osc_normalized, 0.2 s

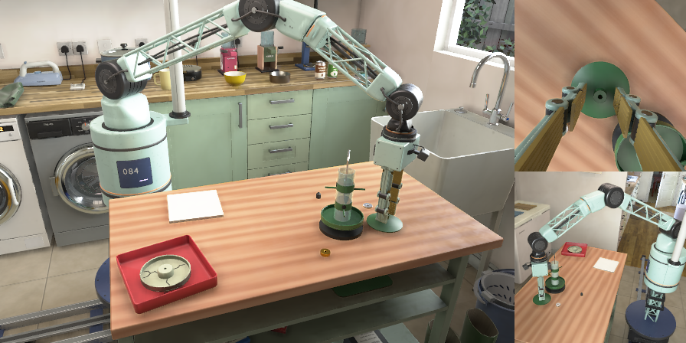R 755 710 50, 0 0 -100, 53 -85 0, 48. Camera 1646 1 703, -85 28 -44, 31 95 0

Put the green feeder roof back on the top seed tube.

[0.000, 0.000, 0.000, 0.000, 0.000, 0.000, 0.83]
